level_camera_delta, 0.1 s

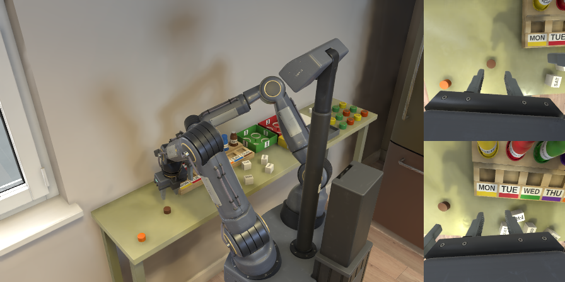R -88 956 1291, -3 100 3, 65 0 76, 44. L -179 953 1168, -14 96 22, 84 0 54, 43. Camera 1053, -1 53 85, 100 2 0

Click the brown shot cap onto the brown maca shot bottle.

R464512461499508499500 L470513453500499500500
